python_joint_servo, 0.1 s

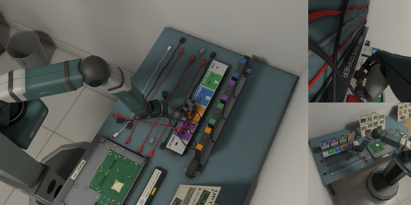R joints 58 78 88 -56 -64, 394 -582 43, -11 -85 -51, 97 -20 12, 7, tips 11 32 106, 18 62 108, 6 45 63. Torso joints 769. Base. Camera -211 -755 1431, 39 23 -89, 38 -92 -7
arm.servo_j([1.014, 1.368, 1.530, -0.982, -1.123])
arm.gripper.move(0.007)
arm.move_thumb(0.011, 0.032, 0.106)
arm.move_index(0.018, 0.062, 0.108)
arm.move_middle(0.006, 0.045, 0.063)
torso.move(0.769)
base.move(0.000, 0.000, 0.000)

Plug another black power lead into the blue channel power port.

arm.servo_j([1.012, 1.381, 1.524, -0.975, -1.128])
arm.gripper.move(0.000)
arm.move_thumb(0.021, 0.058, 0.090)
arm.move_index(0.024, 0.036, 0.090)
arm.move_middle(0.007, 0.045, 0.063)
torso.move(0.768)
